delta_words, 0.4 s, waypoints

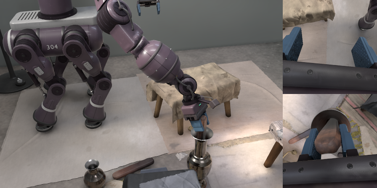R 194 713 866, 35 91 -25, -57 0 -82, 36. L 19 496 1591, 8 68 -73, -99 1 -10, 94. Camera 1042, -3 54 84, 100 5 0

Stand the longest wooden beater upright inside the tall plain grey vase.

R down 10 close 10 L up 1 near 1 tipaway 0
